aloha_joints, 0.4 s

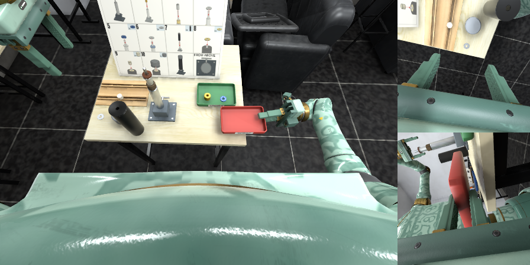R joints 17 27 -5 68 160 -130 -146, 384 -215 820, -14 99 -2, -2 -2 -100, 19. L joints 86 64 -63 116 143 -136 10, 428 319 1043, 0 1 -100, -100 3 0, 74. Torso joints 311. Base. Head 0 69. Camera 132 0 1320, 36 0 -93, 0 -100 0
[1.499, 1.120, -1.101, 2.018, 2.492, -2.376, 0.171, 0.67, 0.291, 0.463, -0.082, 1.183, 2.793, -2.267, -2.549, 0.17, 0.311, 0.000, 0.000, 0.000, 0.001, 1.198]

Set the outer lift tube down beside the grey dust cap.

[1.497, 1.120, -1.101, 2.018, 2.490, -2.375, 0.170, 0.67, 0.303, 0.399, -0.082, 1.123, 2.721, -2.260, -2.602, 0.00, 0.311, 0.000, 0.000, 0.000, 0.001, 1.198]
